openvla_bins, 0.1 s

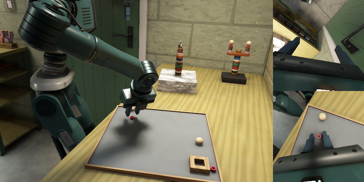R -15 75 816, -21 61 77, 92 -15 37, 26. L -57 -437 1330, -1 92 40, -12 -40 91, 110. Base. Camera 436, 1 -92 -40

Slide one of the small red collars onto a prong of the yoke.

128 131 129 128 128 128 61 128 128 128 128 128 128 255 128 128 128
